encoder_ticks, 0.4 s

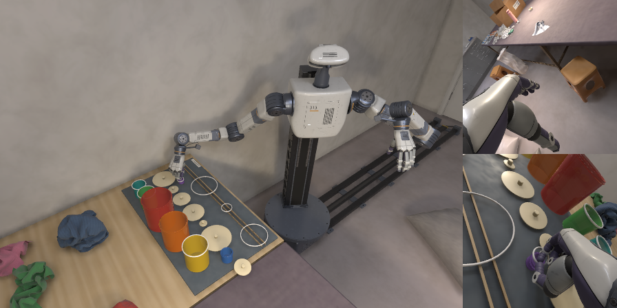R joints -28 33 76 78 64 -78 -51, 161 -741 39, 0 0 -100, 96 -29 0, 0, tips 17 38 107, 19 52 108, 7 43 67, -10 41 59, -21 40 54. L joints 55 53 -23 135 64 -113 53, 440 250 342, 0 0 -100, -100 0 0, 96, tips 15 12 123, 21 -106 124, 4 -106 125, -13 -107 122, -28 -104 102. Torso joints 681. Base. Camera 1499 -494 1253, -78 2 -62, 4 100 -2
1732,2427,2912,2936,2777,1164,1469,0,17,38,107,19,52,108,7,43,67,-10,41,59,-21,40,54,2677,2654,1783,3586,2771,760,2652,96,15,12,123,21,-106,124,4,-106,125,-13,-107,122,-28,-104,102,681,0,0,2048

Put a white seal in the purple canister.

1724,2434,2921,2954,2780,1147,1488,0,18,43,104,20,48,106,7,44,64,-10,41,57,-22,42,52,2677,2654,1783,3586,2771,760,2652,96,15,12,123,21,-106,124,4,-106,125,-13,-107,122,-28,-104,102,681,0,0,2048
